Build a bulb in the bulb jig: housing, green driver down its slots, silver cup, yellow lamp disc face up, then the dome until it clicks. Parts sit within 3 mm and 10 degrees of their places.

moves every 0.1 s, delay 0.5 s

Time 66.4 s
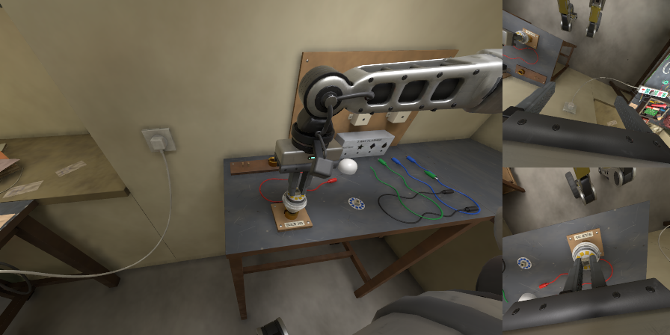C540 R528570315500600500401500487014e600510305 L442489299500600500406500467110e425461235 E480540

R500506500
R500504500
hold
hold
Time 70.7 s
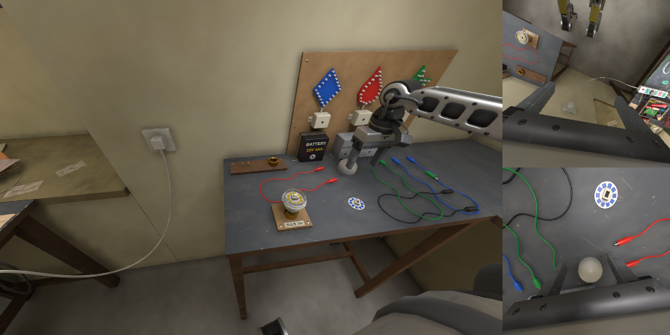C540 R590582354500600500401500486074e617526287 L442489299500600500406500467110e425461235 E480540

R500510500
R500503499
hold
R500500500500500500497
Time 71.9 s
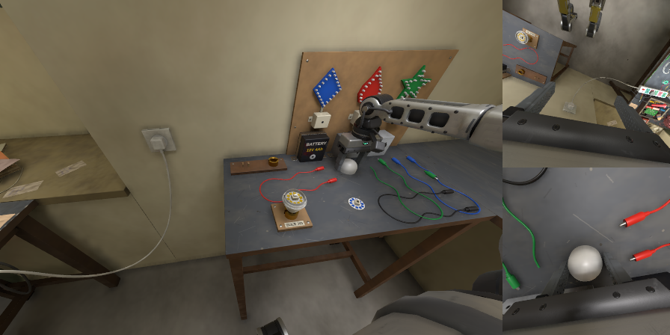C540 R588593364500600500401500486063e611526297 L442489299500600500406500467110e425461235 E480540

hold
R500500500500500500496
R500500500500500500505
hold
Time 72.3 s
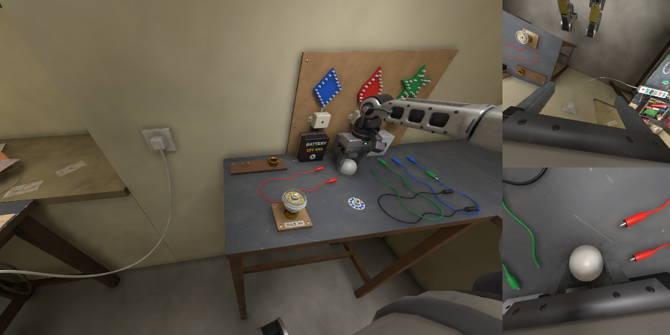C540 R588593364500600500401500486057e611526297 L442489299500600500406500467110e425461235 E480540

hold
R500492500
R500483500
R500472500
R499462499
R494455495
R487454489e501488497
R475465479
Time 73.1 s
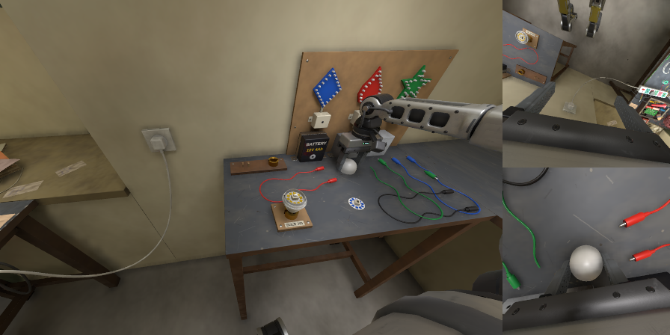C540 R588591364499600500401500486056e611525296 L442489299500600500406500467110e425461235 E480540

R464480470
R459493466
R458498465
R457501464
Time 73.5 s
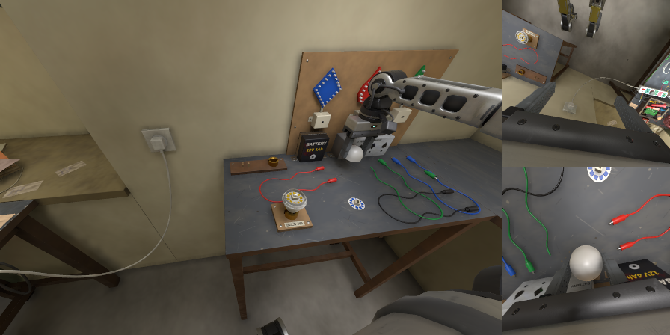C540 R586574363499600500401500486056e612522295 L442489299500600500406500467110e425461235 E480540

R456501464
R456501464e494493507
R456501464e490491511
R456501464e487490514
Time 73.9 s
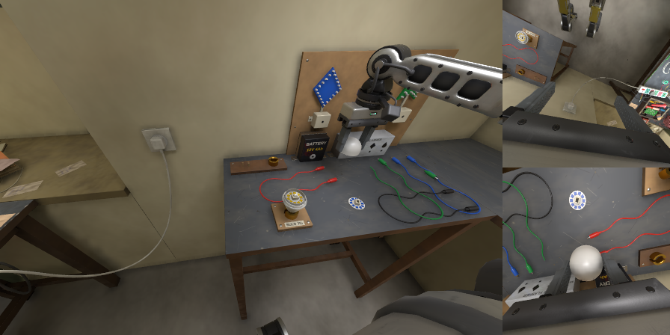C540 R573566352500600501401500486056e613521293 L442488299500600500406500467110e425461235 E480540

R457501464e483489517
R459501466e480487518
R463502469
R474506479
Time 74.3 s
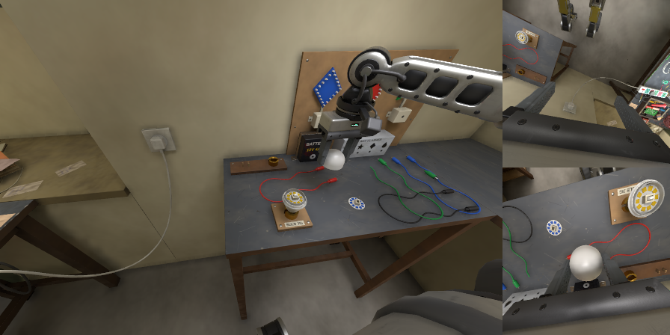C540 R552566335500600501401500486056e611518296 L442489299500600500406500467110e425461235 E480540

R485509488
R494507496
hold
hold
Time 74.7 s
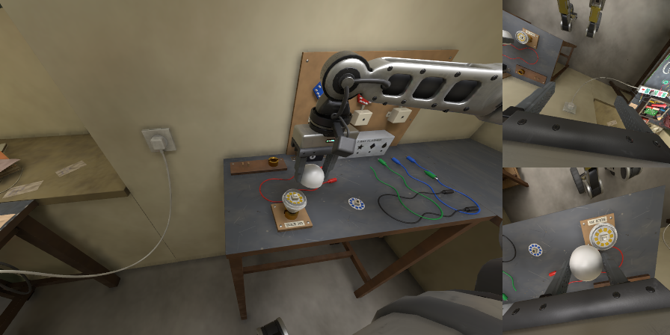C540 R534566320500600501401500486056e602513303 L442489299500600500406500467110e425461235 E480540

hold
hold
hold
hold
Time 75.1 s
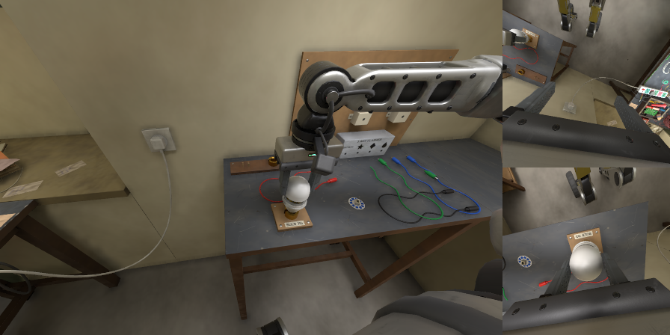C540 R528569315500600500401500486056e600513306 L442488299500600500406500467110e425461235 E480540

R500501500
R500504500
R500505500
R500505500
R500505500
R500506500
R500506500
R500505500
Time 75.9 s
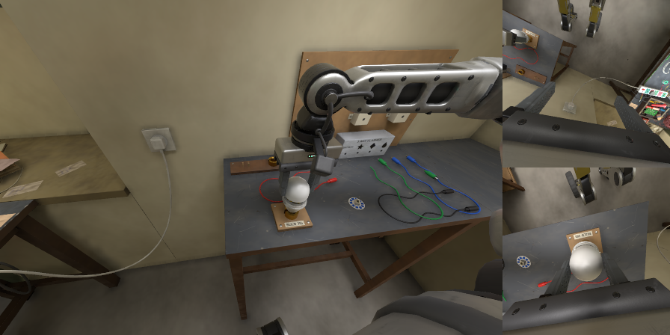C540 R528570315500600500401500486056e600513306 L442488299500600500406500467110e425461235 E480540

R500505500
R500505500
R500505499
R500500500
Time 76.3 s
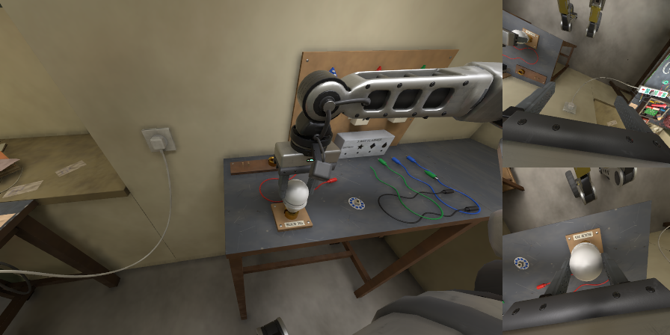C540 R528572316500600500401500486056e600514306 L442488299500600500406500467110e425461235 E480540

hold
hold
hold
hold
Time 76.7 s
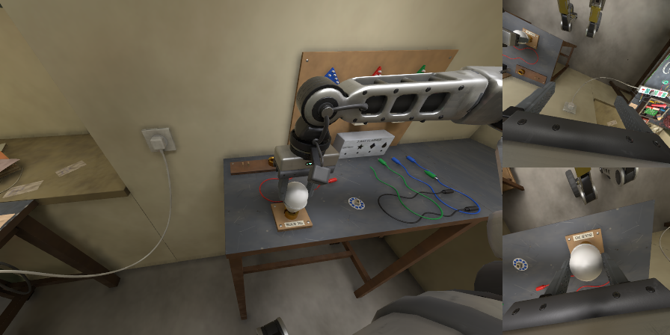C540 R528573316500600500401500486056e599515307 L442488299500600500406500467110e425461235 E480540

hold
R500500500500500500510
hold
hold
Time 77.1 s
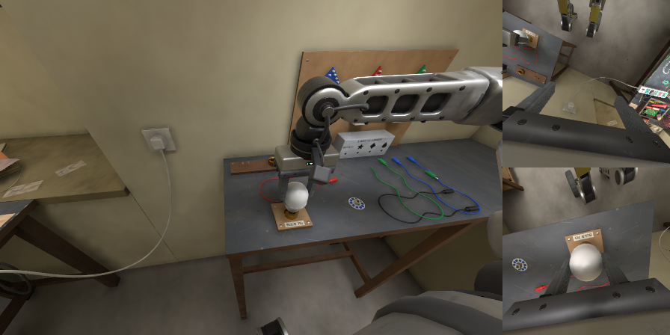C540 R528573316500600500401500486056e600515306 L442488299500600500406500467110e425461235 E480540

hold
hold
hold
R500495500
R500489499
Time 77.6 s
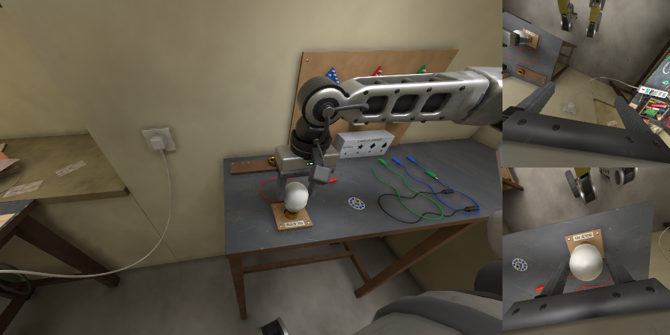C540 R528573316500600500401500486066e600515306 L442488299500600500406500467110e425461235 E480540

R499483500
R499480500
R500482500
R500487500
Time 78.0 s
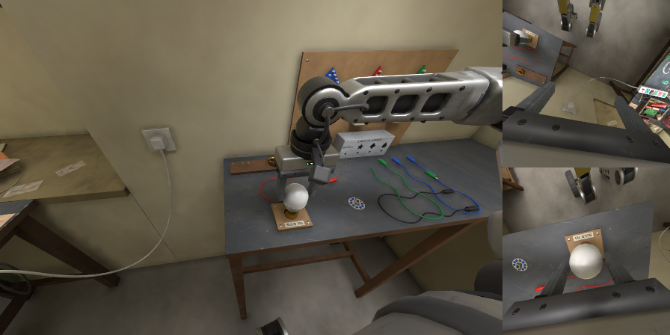C540 R528573315500600500401500486066e600515306 L442488299500600500406500467110e425461235 E480540

R500494500
hold
hold
R500500500500500500460
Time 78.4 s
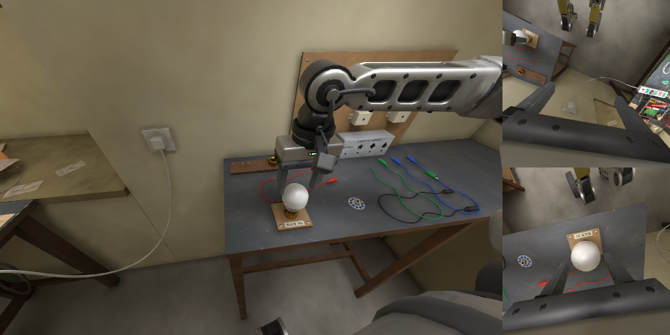C540 R528567315499600500401499486066e600513306 L442488299500600500406500467110e425461235 E480540

R500500500500500500460
R500500500500500500460
R500500500500500500481
hold
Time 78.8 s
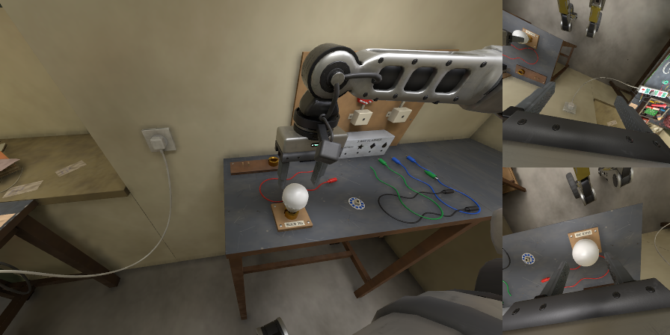C540 R528563315499600500401499486066e600512305 L442488299500600500406500467110e425461235 E480540

hold
hold
hold
R500501500
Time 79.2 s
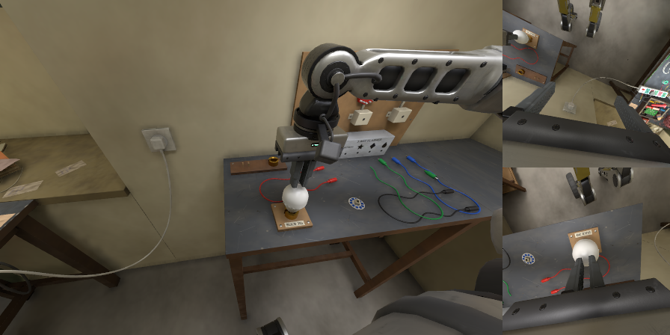C540 R528563315499600500401499486003e600512305 L442488299500600500406500467110e425461235 E480540

R500503500
R500505500
R500506500
R500506500
R500505500
R500505500
R500507500
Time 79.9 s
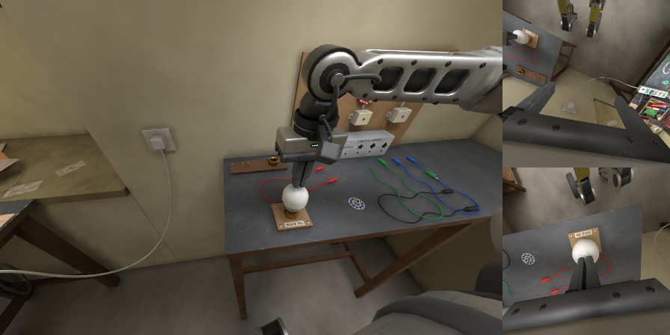C540 R528564315499600500401500486003e600512305 L442488299500600500406500467110e425461235 E480540

R501510500
R501512500
R501514500
R501516500
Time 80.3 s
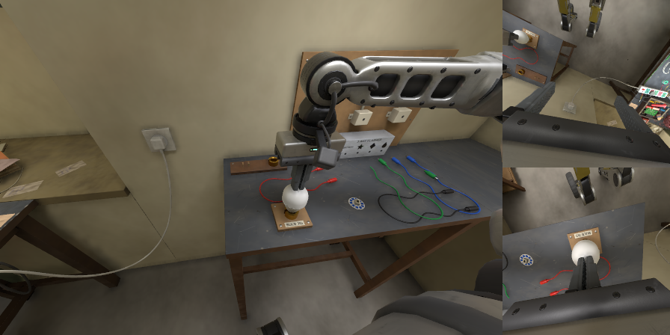C540 R528566316499600500401499486003e600513306 L442488299500600500406500467110e425461235 E480540

R501518499
R500501501500500500500
R501501501499500500500
hold
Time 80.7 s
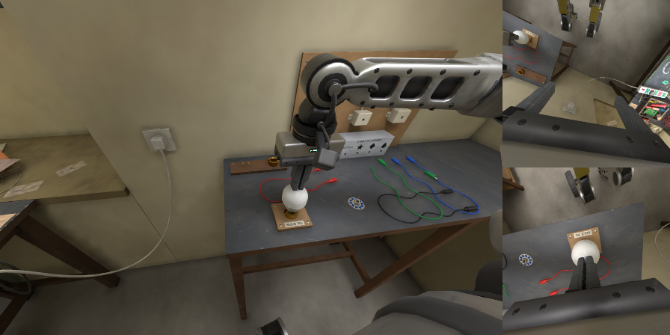C540 R528566316499600501401499486003e600513306 L442489299500600500406500467110e425461235 E480540

hold
hold
L500501501
R500501499
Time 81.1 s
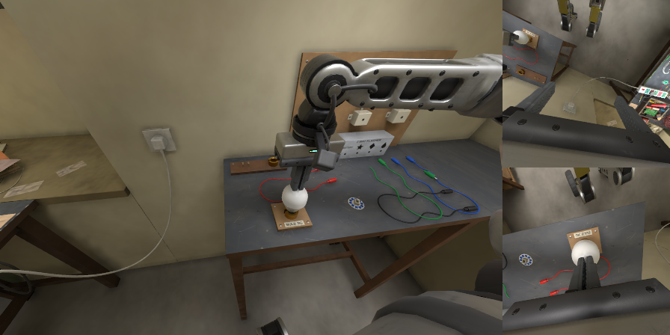C540 R528566316499600501401499486003e600513306 L442489299500600500406500467110e425461235 E480540

R500496498499500499500
R501488499
R507477500
R516468499500500500540
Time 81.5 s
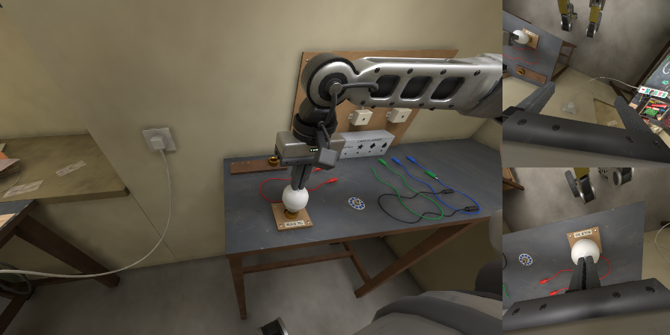C540 R528566316499600501401499486003e600513306 L442488299500600500406500467110e425461235 E480540

R530471497500500500540
R543481497500500500540
R548489497500500500540
R547491496500500499540
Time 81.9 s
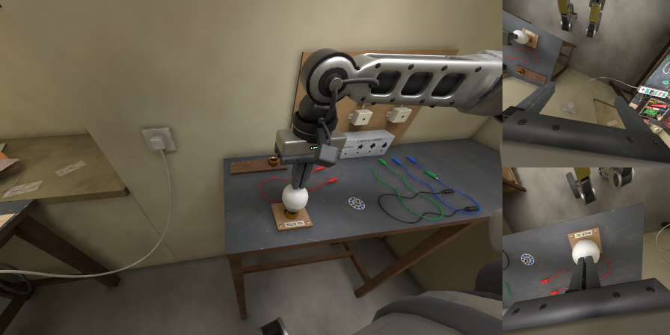C540 R529562315500600500401500486003e600512305 L442489299500600500406500467110e425461235 E480540

R537493497499500499529
R526495498
R514497499
R505499500
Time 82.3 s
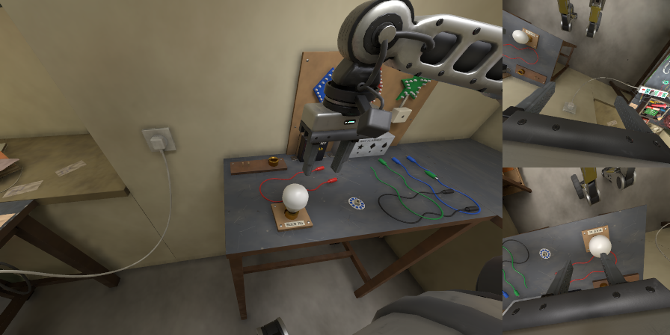C540 R543552314499600500401499486066e612516293 L442489299500600500406500467110e425461235 E480540

hold
hold
hold
hold
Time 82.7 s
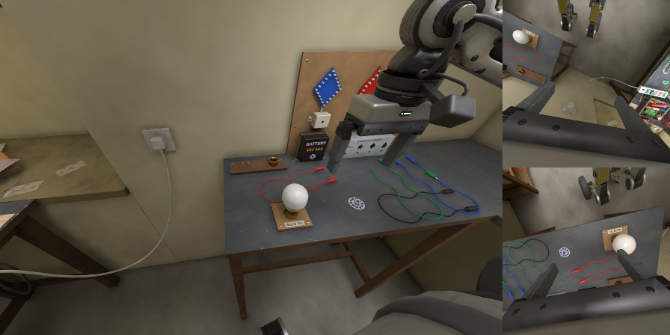C540 R557549313499600500401499486110e618521286 L442489299500600500406500467110e424461235 E480540

hold
hold
hold
hold
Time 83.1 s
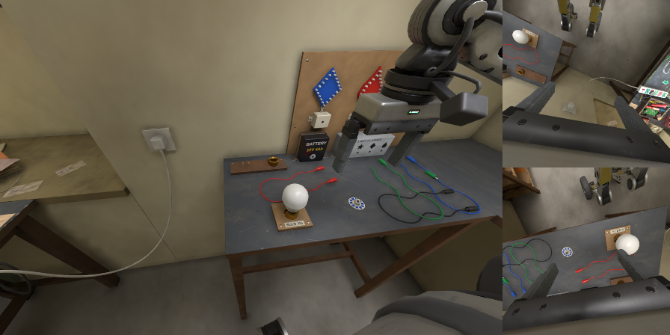C540 R558549313500600500401500486110e618522285 L442489299500600500406500467110e425461235 E480540

hold
hold
hold
hold
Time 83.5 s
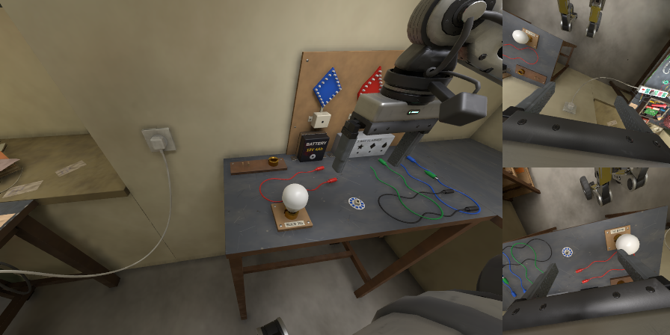C540 R558549313500600499401500486110e618522285 L442489299500600500406500467110e425461235 E480540

done
